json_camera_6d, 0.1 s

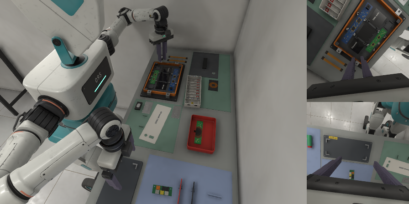R -97 220 633, 7 66 75, 25 -74 63, 128. L 52 -260 1095, 6 67 74, -85 42 -31, 22. Base. Camera 1519, -6 -66 -75
{"right": {"position": [-0.097, 0.220, 0.633], "rotation": [-0.966, -0.143, 0.217, 0.250, -0.739, 0.626], "gripper": 0.128}, "left": {"position": [0.052, -0.260, 1.095], "rotation": [0.516, 0.611, -0.600, -0.854, 0.418, -0.308], "gripper": 0.022}, "base": [0.000, 0.000, 0.000]}

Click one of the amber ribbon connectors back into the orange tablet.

{"right": {"position": [-0.097, 0.220, 0.633], "rotation": [-0.966, -0.143, 0.217, 0.250, -0.738, 0.627], "gripper": 0.128}, "left": {"position": [0.068, -0.287, 1.117], "rotation": [0.650, 0.536, -0.538, -0.757, 0.519, -0.397], "gripper": 0.022}, "base": [0.000, 0.000, 0.000]}
